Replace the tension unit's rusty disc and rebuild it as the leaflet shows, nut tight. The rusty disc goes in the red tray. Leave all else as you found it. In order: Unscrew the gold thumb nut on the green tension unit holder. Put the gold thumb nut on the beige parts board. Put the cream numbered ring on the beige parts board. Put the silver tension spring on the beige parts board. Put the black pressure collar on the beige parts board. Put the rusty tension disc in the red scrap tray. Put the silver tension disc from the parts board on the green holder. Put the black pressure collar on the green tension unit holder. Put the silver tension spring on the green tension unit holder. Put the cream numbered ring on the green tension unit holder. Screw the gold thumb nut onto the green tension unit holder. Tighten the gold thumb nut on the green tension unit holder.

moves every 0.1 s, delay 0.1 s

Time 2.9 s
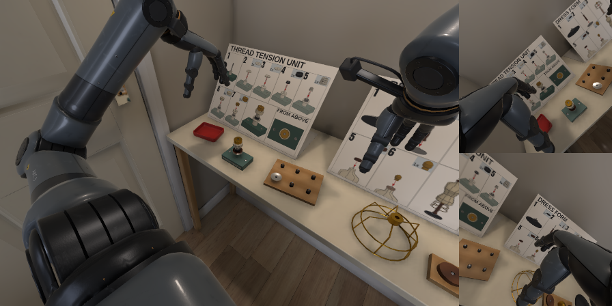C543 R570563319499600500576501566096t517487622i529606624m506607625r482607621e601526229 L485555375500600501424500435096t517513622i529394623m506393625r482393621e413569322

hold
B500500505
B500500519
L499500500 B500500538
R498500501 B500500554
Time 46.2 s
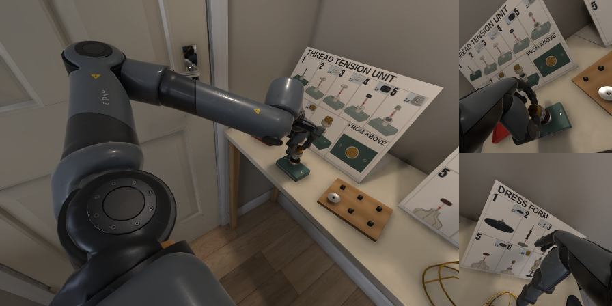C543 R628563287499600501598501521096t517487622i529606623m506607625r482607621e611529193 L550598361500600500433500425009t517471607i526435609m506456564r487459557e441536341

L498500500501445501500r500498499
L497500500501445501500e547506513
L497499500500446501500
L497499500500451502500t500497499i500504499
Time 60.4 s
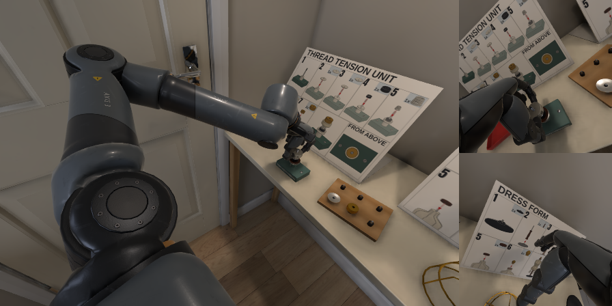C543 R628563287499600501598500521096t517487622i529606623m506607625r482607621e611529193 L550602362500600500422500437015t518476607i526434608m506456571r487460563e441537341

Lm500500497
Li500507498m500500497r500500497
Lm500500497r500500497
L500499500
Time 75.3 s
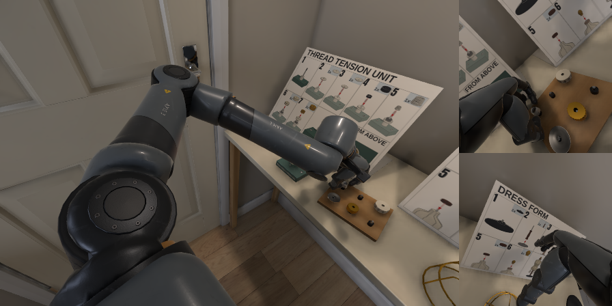C543 R628563287499600501598500521096t517487622i529606623m506607625r482607621e611529193 L581613341500600500408500460013t517474607i526434609m506457573r487460565e471548349

L498476502500498500500e495486499
L495473504500495500500e494484498
L490470507500494500500e490483497
L482470511500494500500e481485496
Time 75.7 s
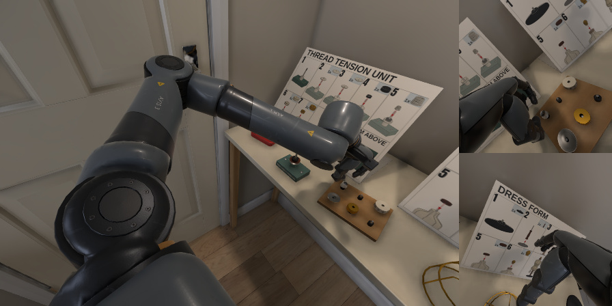C543 R628563287499600501598500521096t517487622i529606623m506607625r482607621e611529193 L580603342500600500410500457013t517474607i526433609m506457575r487460567e469543348

L474474516500493500500
L467481522500493501500t501499500i500501499
L463488525500493501500t501497500i500503499m500500499r500500499
L460495526500493500500t500499500i500502500m500500501r500500501
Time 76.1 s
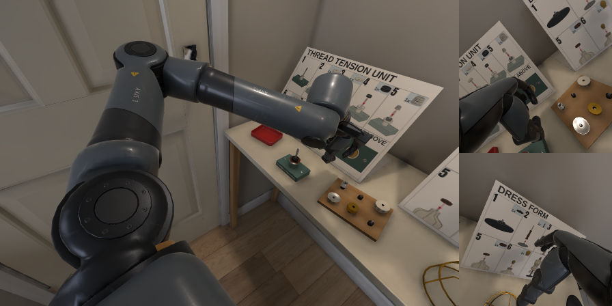C543 R628563287499600501598501521096t517487622i529606623m506607625r482607621e611529193 L570592349501600500415501448013t517474607i526434609m506456575r487460567e458537346

L459499527500494500500t500499500i500501500m500499500r500500501
L466503523500494501500t500497499i500503499m500500498r500500499
L478507514499495501500t500501500i500501500m500499500r500500499
L489508507499496501500t500499500i500502500m500501500
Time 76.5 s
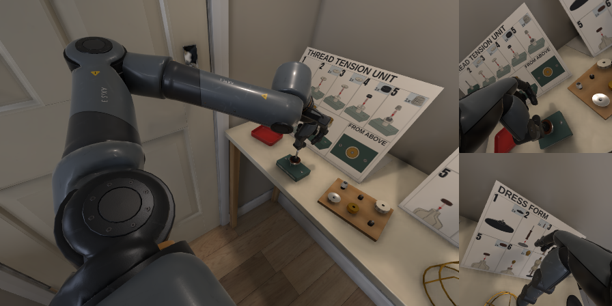C543 R628563287499600501598500521096t517487622i529606623m506607625r482607621e611529193 L553591360501600500420501440010t517472607i526436608m506456574r487460567e442534341

R501500499 L497504502500498500500i500499501m500500501r500500501
hold
L500500500
Li500499500
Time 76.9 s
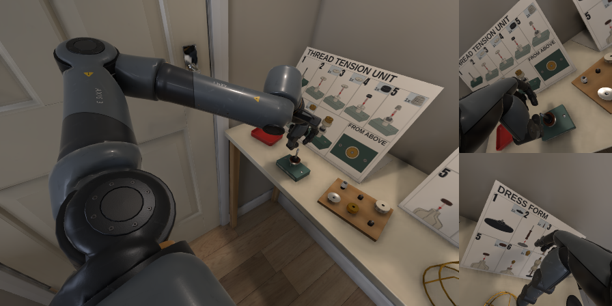C543 R628563287499600501598500521096t517487622i529606623m506607625r482607621e611529193 L550593362501600500422500437008t517471607i525437609m506456574r487460567e440534340

R500500501
L499501500
L499505500
L499511500
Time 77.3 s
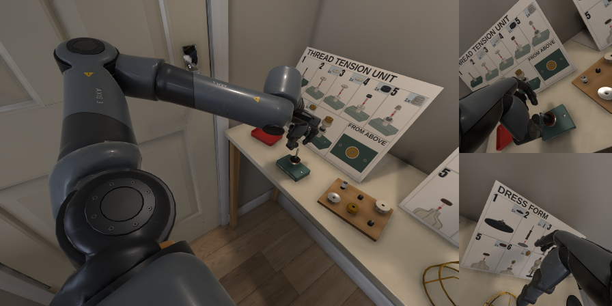C543 R628563287499600501598501521096t517487622i529606623m506607625r482607621e611529193 L550594362501600500422500437009t517471607i526436609m506456575r487460567e440534340

L500518499
L500522499
L500522500
L500518500
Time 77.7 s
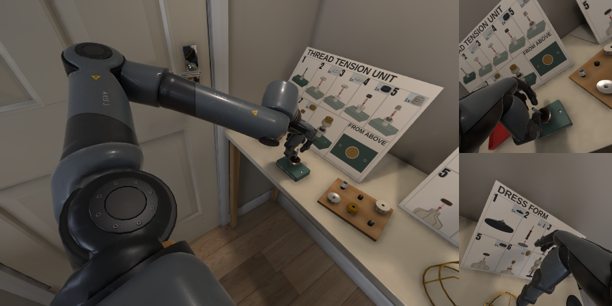C543 R628563287499600501598500521096t517487622i529606623m506607625r482607621e611529193 L550602362500600500422500437009t517471607i526436609m506456575r487460567e441536341

L500514500
L500510500
L500506500
hold
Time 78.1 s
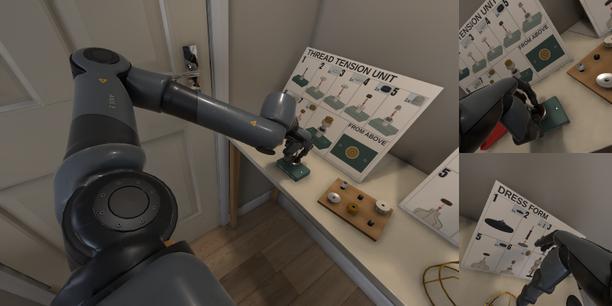C543 R628563287499600501598500521096t517487622i529606623m506607625r482607621e611529193 L550607362500600500422500437009t517471607i525436608m506456575r487460567e442539342

Lt500500501
Lt500501501i500501501
Li500504501
hold
Li500505500
Lt500498499i500501499
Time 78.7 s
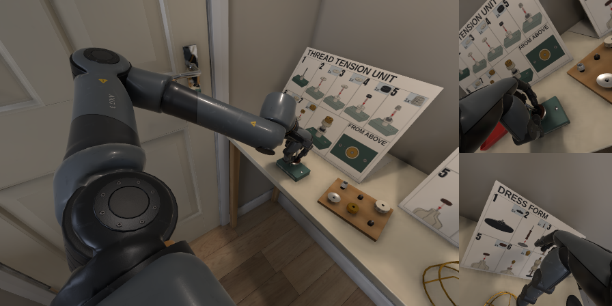C543 R628563287499600501598500521096t517487622i529606623m506607625r482607621e611529194 L550607363501600500422501437008t517472607i525439609m506456575r487460567e442539342

Lt501493498i500504498m500500498r500500498
Lt501489496i499508496m500500497r500500497
R500500500 Lt501489496i499510495m500500497
Lm500500497r500500497
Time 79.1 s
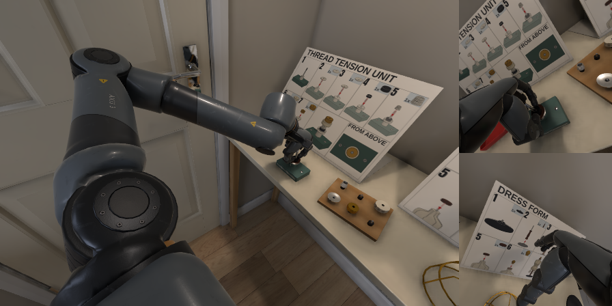C543 R628563287499600501598500521096t517487622i529606623m506607625r482607621e611529194 L550607363501600500422501437006t517470607i525439608m506456573r487460565e442539342

Lt502489496m500500497r500500497
Lm500500497r500500497
Lm500500497r500500497
hold
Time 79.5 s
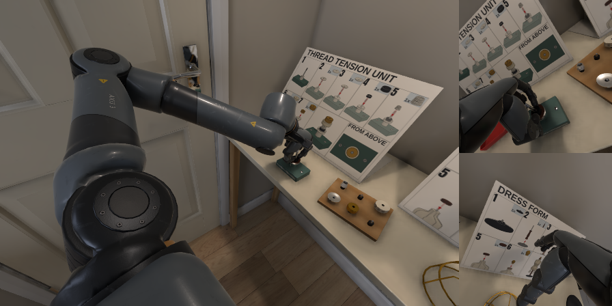C543 R628563287499600501598500521096t517487622i529606623m506607625r482607621e611529194 L550607363501600500422501437006t517470607i525439608m506456569r487460562e442539342

L499502500m500500497r500499497
L499497500
L499490500m500500497r500499498
L500482500e499490497
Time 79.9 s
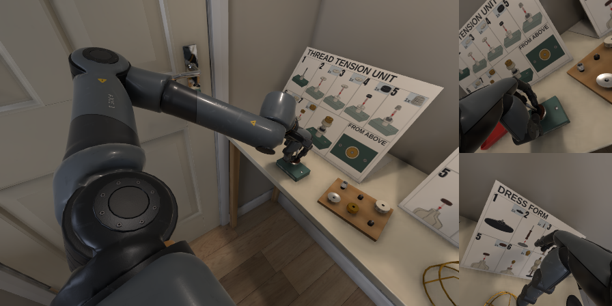C543 R628563287499600501598501521096t517487622i529606623m506607625r482607621e611529193 L550606362500600500422500437006t517470607i525439609m506456565r487459558e441538341

L500478500
L500477500m500499499r500499499
L501478499
L509481493500502501500
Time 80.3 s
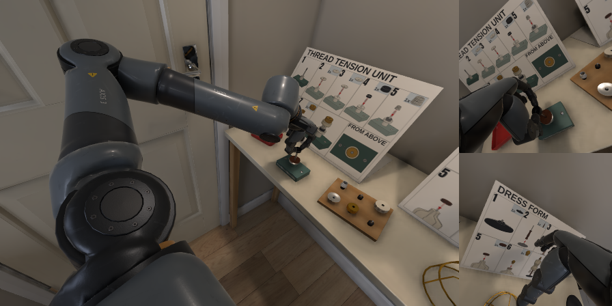C543 R628563287499600501598500521096t517487622i529606623m506607625r482607621e611529193 L550597362501600500422500437006t517470607i525439609m506455563r487458557e440535340

L519484486500504501500
L530490478500506500500
L538495472500507500500
L542500469500507500500
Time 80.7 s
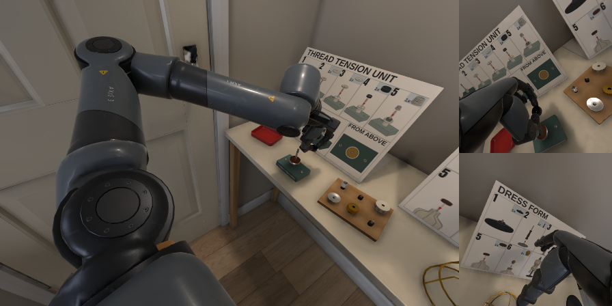C543 R628563287499600501598500521096t517487622i529606623m506607625r482607621e611529193 L560591355500600500418500443006t517469607i525439609m506455563r486458557e446535343

L543501468500508500500
L541503470500508499500e540506508
L538508472500508499500e539506505
L532515475500508499500e533509503
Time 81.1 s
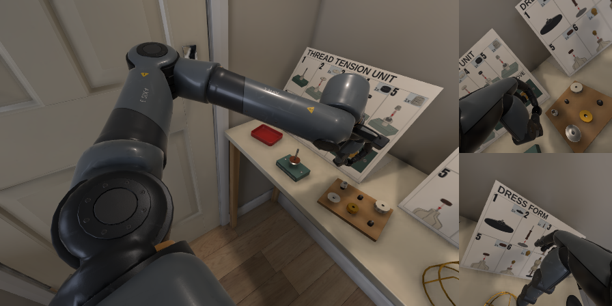C543 R628563287499600501598500521096t517487622i529606623m506607625r482607621e611529193 L578592341500600500412500453006t517469607i525439609m506455563r486458557e465538347

L526521480500508499500
L518526486500508499500
L511528491500508499500
L505524496500506500500
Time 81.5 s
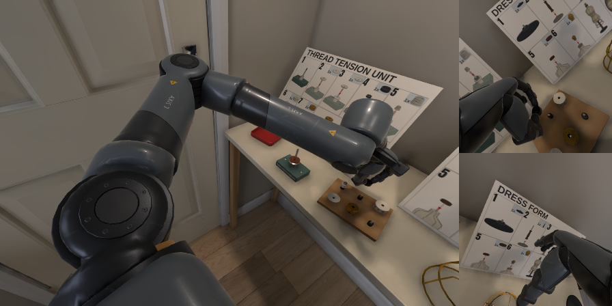C543 R628563287499600501598500521096t517487622i529606623m506607625r482607621e611529193 L588602333500600500407500464006t517469607i525439609m506455563r486458557e477543348

L501519498500505500500
L500511499
L500504500500501499500
L500500500
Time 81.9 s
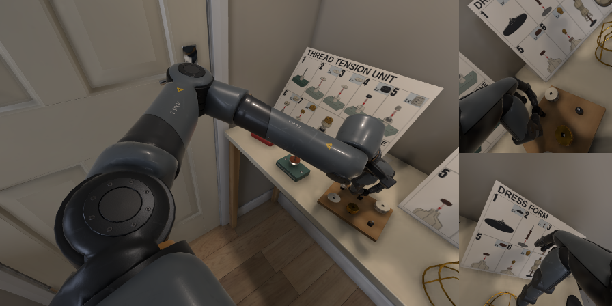C543 R628563287499600501598500521096t517487622i529606623m506607625r482607621e611529193 L589609333500600500405500470006t517469607i525439609m506455563r486458557e479547348

hold
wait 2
L500501500
L500503500
L500505500
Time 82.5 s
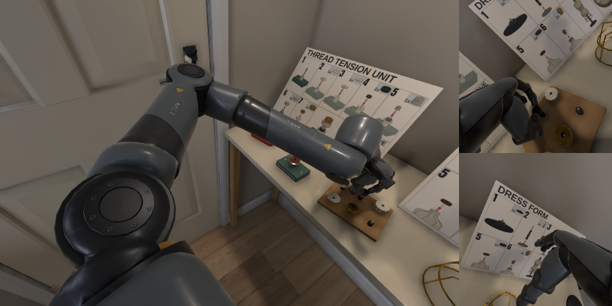C543 R628563287499600501598500521096t517487622i529606623m506607625r482607621e611529193 L590609333500600500405500470006t517469607i525439609m506455563r486458557e479548349

L500505501
L500504501
L500504500
L500504500
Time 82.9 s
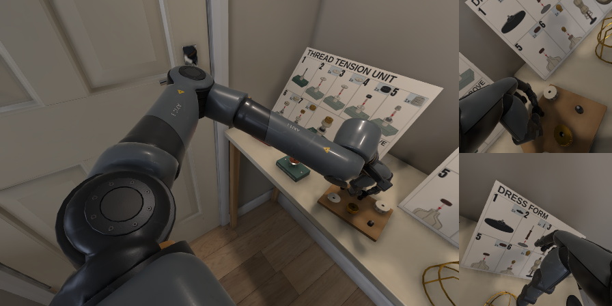C543 R628563287499600501598500521096t517487622i529606623m506607625r482607621e611529193 L590611333500600500405500470006t517469607i525439609m506455563r486458557e479549349

L500504500
L500504500
L499503500
hold
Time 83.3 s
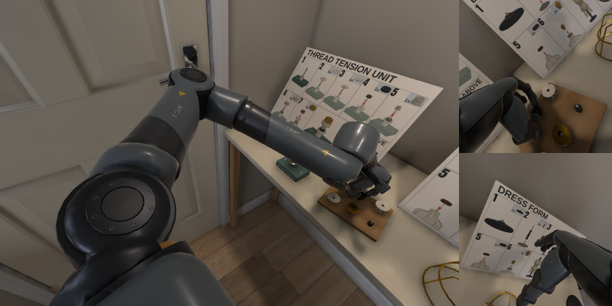C543 R628563287499600501598500521096t517487622i529606623m506607625r482607621e611529193 L590613333500600500405500470006t517469607i525439609m506455563r486458557e479550349

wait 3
Lt502491497i499510495
Lt501496499i500504498
Lt500501500i500499500
hold
Lt500502500i500498500
